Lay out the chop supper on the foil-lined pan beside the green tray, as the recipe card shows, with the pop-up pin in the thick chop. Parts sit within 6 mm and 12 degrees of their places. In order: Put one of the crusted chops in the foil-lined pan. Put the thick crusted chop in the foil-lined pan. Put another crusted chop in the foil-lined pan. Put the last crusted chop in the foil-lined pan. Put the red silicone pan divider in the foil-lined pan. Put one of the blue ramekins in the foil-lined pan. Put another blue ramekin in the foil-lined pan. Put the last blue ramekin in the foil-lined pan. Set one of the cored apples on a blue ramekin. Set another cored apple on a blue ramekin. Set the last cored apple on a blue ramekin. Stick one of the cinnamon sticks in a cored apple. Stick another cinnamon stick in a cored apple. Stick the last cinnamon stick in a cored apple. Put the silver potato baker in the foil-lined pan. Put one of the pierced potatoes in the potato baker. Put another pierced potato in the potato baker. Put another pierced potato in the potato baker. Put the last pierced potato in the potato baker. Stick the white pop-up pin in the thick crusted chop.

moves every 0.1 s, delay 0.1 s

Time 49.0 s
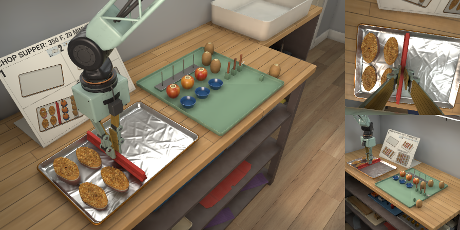C540 R454670409501600500567499574010e543510390

R500505500
hold
hold
R501500500500500500531
hold
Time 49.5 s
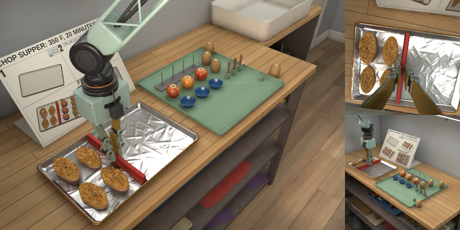C540 R454672409500600500567500574010e542511390

hold
hold
hold
hold
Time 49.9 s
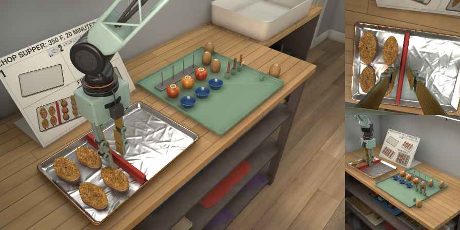C540 R454672409500600500567500574041e542511390

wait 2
R500496500
R500487501
R505478507
R514473516
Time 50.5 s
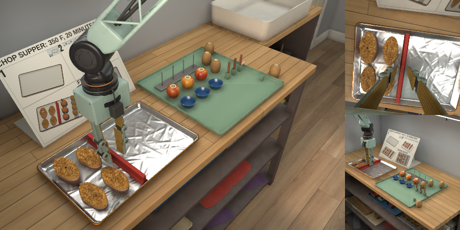C540 R454670409500600500567500574041e543510390

R524476527
R530481534500501500500
R533488539
R535492540
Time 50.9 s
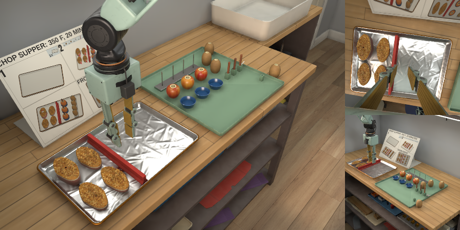C540 R463660419499600500567500574041e551501395

R535496541500501499500
R535498541
R535500541
R535500541500501498500
